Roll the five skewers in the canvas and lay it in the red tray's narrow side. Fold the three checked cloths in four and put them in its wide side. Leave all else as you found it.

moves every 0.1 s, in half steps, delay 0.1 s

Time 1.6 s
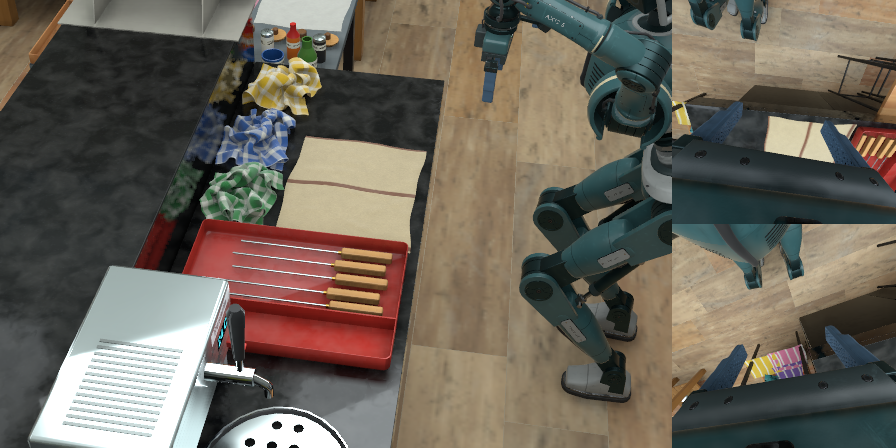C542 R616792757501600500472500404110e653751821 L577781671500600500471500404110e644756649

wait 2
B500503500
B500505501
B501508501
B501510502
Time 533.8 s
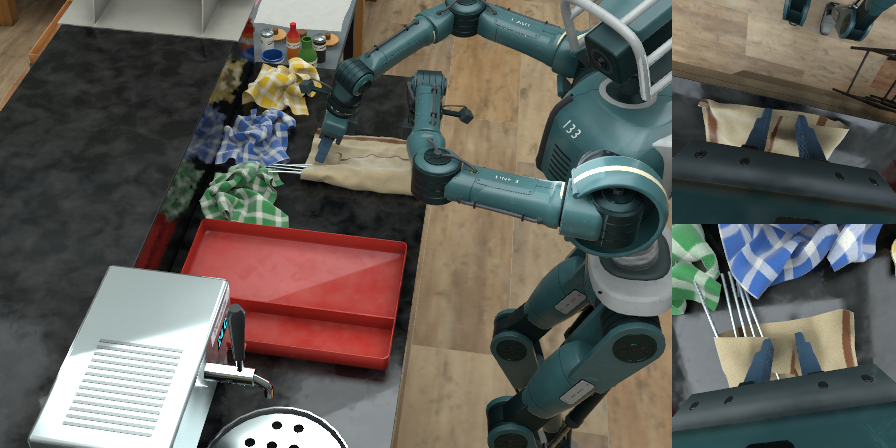C542 R491834677470595504514500599032e567770720 L545836668500600500485500401034e544778593

hold
hold
hold
hold
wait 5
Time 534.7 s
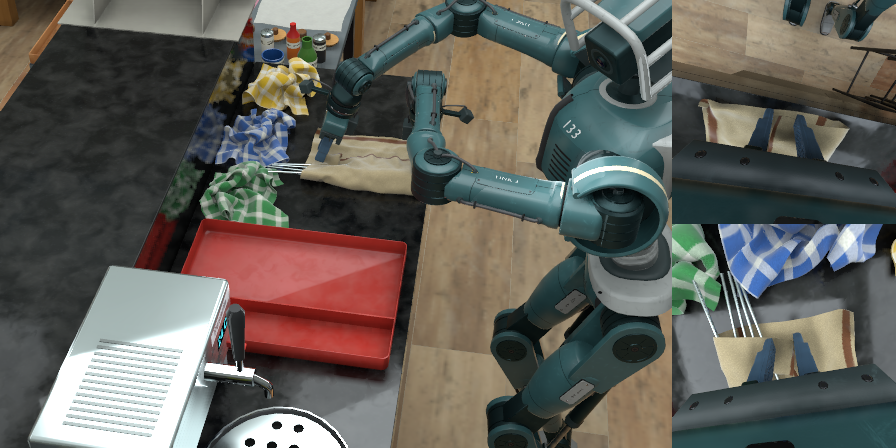C542 R491834677470595504514500599027e567770720 L545836668500600500485500401030e544778593

hold
hold
hold
hold
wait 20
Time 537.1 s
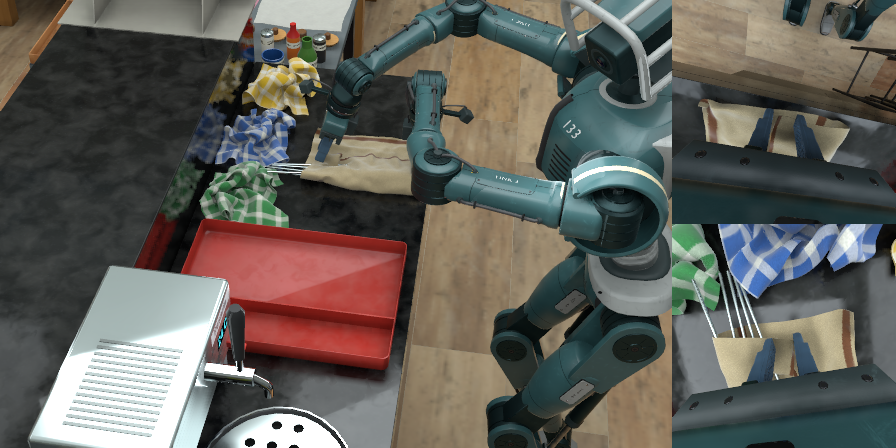C542 R491834677470595504514500599027e567770720 L545836668500600500485500401030e544778593

hold
hold
hold
hold
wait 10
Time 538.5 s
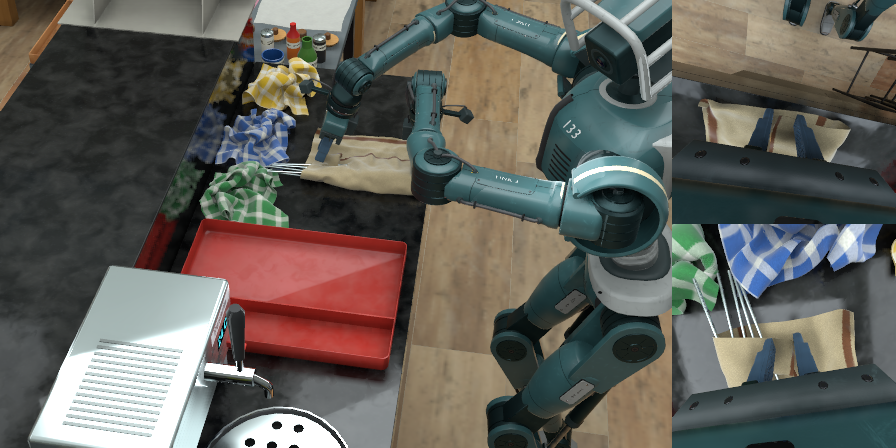C542 R491834677470595504514500599027e567770720 L545836668500600500485500401030e544778593

hold
R500500500500500500495 L500500500500500500495
hold
R500500500500500500496 L500500500500500500497
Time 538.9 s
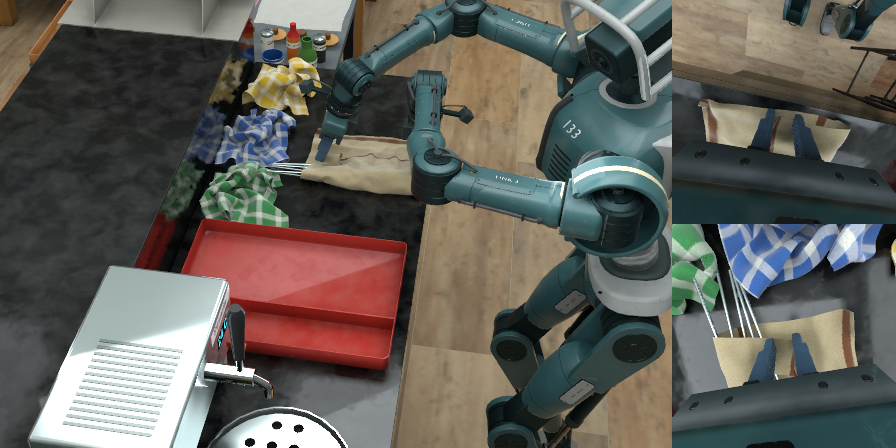C542 R491834677470595504514500599022e567770720 L545836668500600500485500401025e544778593

hold
hold
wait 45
R500500500500500500495 L500500500500500500495
hold
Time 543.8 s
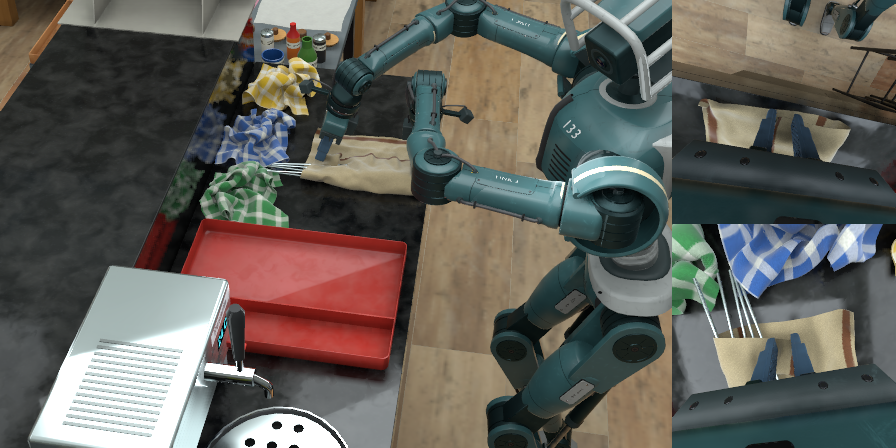C542 R491834677470595504514500599020e567770720 L545836668500600500485500401023e544778593

R499500497
hold
hold
R500500500500500500495 L500500500500500500495
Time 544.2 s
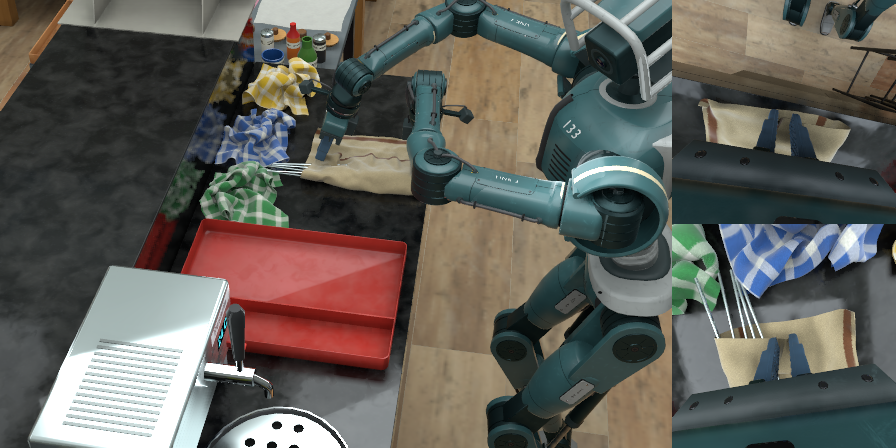C542 R491834677470595504514500599015e567770720 L545836668500600500485500401018e544778593

hold
L500500500500500500497
hold
hold
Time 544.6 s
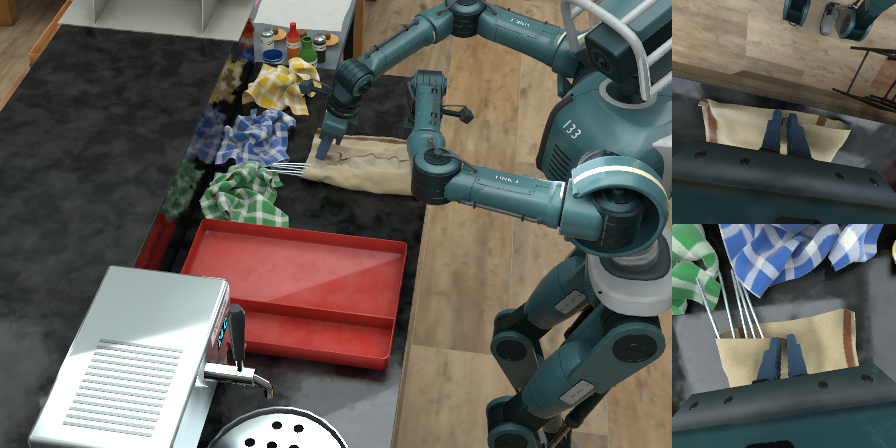C542 R491834677470595504514500599010e567770720 L545836668500600500485500401009e544778593

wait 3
L500500500500500500503
hold
hold
L500500500500500500497
hold
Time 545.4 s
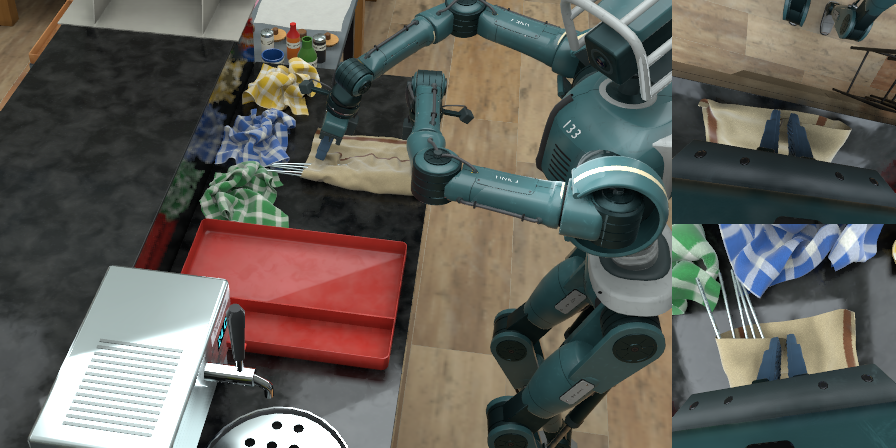C542 R491834677470595504514500599010e567770720 L545836668500600500485500401012e544778593

hold
L500500500500500500503
hold
hold
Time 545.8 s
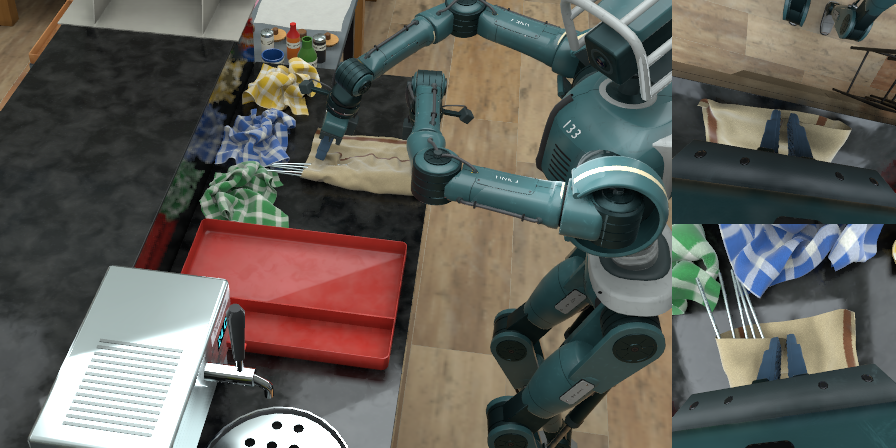C542 R491834677470595504514500599010e567770720 L545836668500600500485500401012e544778593

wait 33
R500500500500500500497 L500500500500500500497
R500500500500500500505
L498500499500500500497
hold
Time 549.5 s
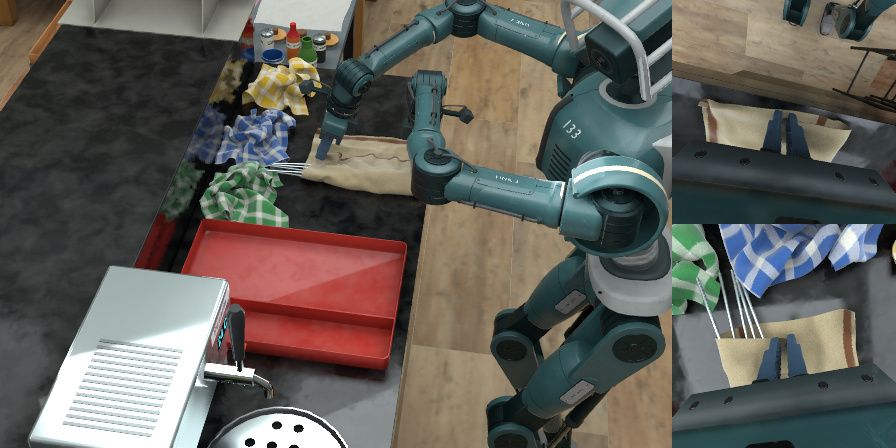C542 R491834677470595504514500599010e567770720 L545836668500600500485500401008e544778593

L500500500500500500506
hold
hold
hold
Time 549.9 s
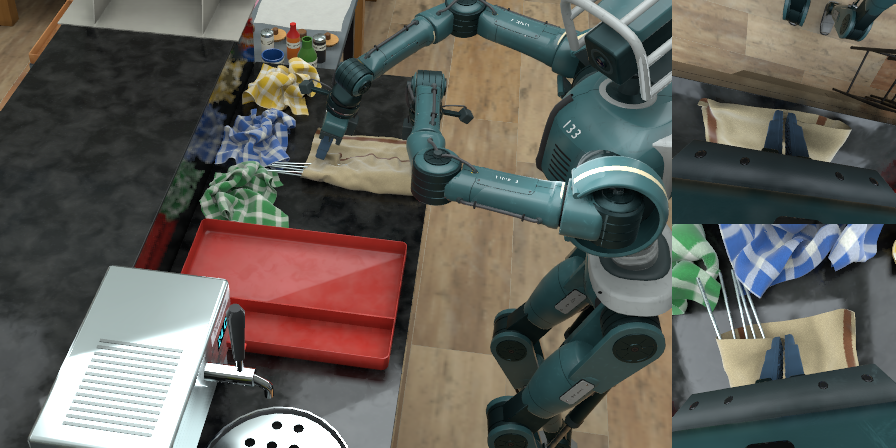C542 R491834677470595504514500599005e567770720 L545836668500600500485500401006e543778593

R500500500500500500497 L500500500500500500497
hold
hold
hold
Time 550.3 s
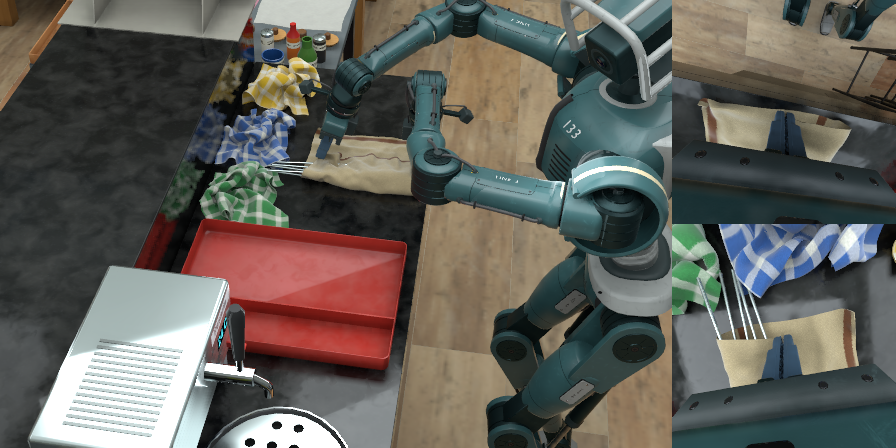C542 R491834677470595504514500599002e567770720 L545836668500600500485500401002e543778593

hold
hold
R500500500500500500505
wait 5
L499492497
R499498497 L499482494
L497472493
R499496497 L496468492
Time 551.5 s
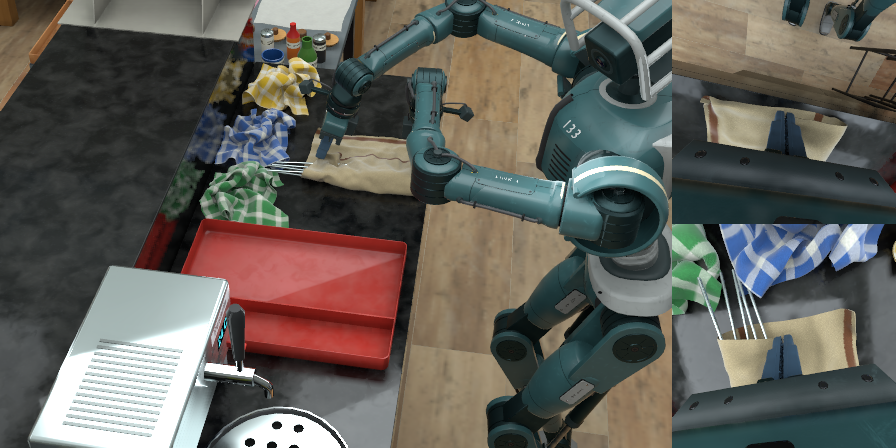C542 R491834677470595504514500599003e567770720 L544834667500600500485500401002e543777592

R501496498 L496466492
R501494496 L495464489
R501494496 L490464483
R501496496 L486466478
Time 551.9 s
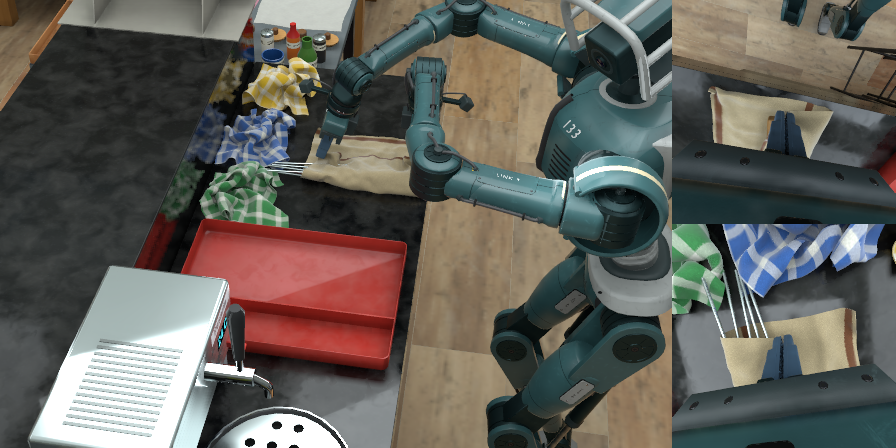C542 R491833676470595504514500599003e567769720 L543826665500600500485500401002e543774590

R502496497 L482468473
R501496498 L480470469
R499496497 L479478467
R499496497 L479484464
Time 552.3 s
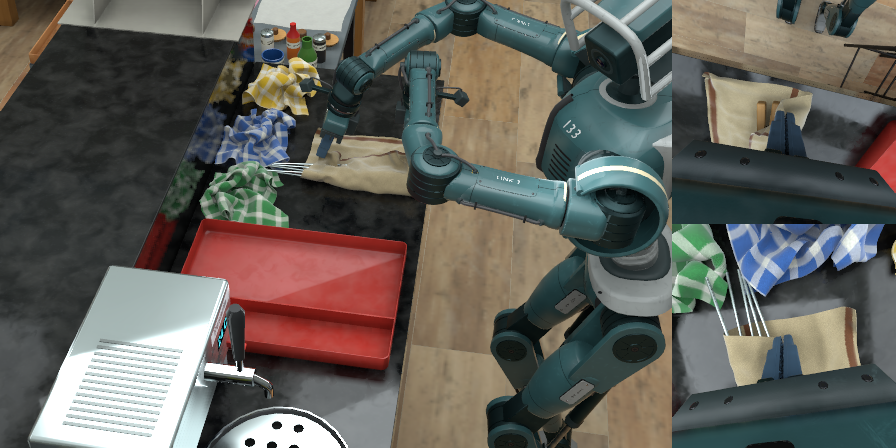C542 R492832675470595504514500599003e567769720 L539819658500600500485500401002e541770584

R499496497 L475488462
R499496497 L475492462e494490462
R501498498 L475498459
R501498498 L475506459
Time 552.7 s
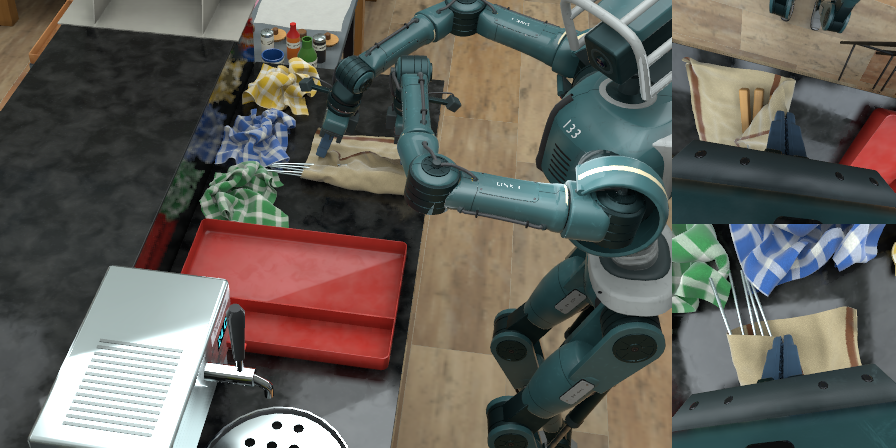C542 R491831675470595504514500599003e566769719 L534817650500600500485500401002e540769576

L475512462
L478514465
L481516470
L484518477
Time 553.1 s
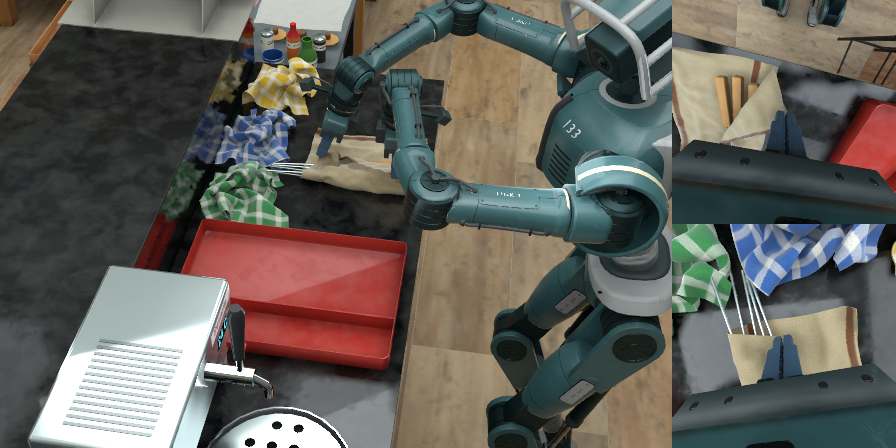C542 R492831674470595504514500599003e566768719 L529819641500600500485500401002e539770568

L488520482
L490520483
L491516484
L493512488
